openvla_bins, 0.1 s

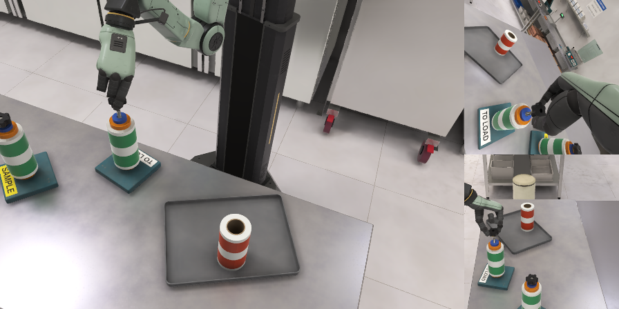R -277 -137 989, -32 67 66, 12 73 -68, 15, tips 21 33 148, 21 80 149, 8 54 76, -13 52 67. Camera 917, 7 -68 -73

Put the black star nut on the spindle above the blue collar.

128 129 129 128 128 128 0 128 128 128 128 128 128 128 128 128 128 128 128
